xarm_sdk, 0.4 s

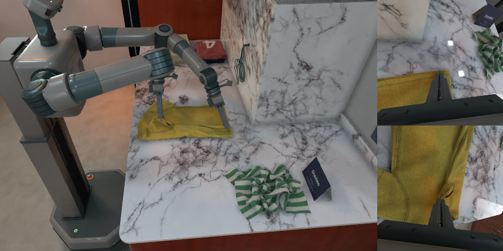R 466 26 57, 1 -41 -91, 0 -91 41, 3. L 792 -48 37, 35 -39 -85, 0 -91 42, 3. Base. Camera 551 -1078 959, 4 75 -66, 100 -6 -1
right.set_servo_cartesian([465.9, 25.7, 56.7, 155.6, -0.6, -0.1])
right.set_gripper_position(21)
left.set_servo_cartesian([791.9, -47.5, 37.1, 153.9, -18.2, 8.9])
left.set_gripper_position(21)
base.move(0.0, 0.0, 0.0)

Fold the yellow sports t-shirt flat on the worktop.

right.set_servo_cartesian([478.5, -36.0, 102.0, 165.8, -0.3, -0.1])
right.set_gripper_position(0)
left.set_servo_cartesian([790.4, -77.7, 56.6, 164.4, -20.3, 5.7])
left.set_gripper_position(0)
base.move(0.1, 0.0, 0.0)
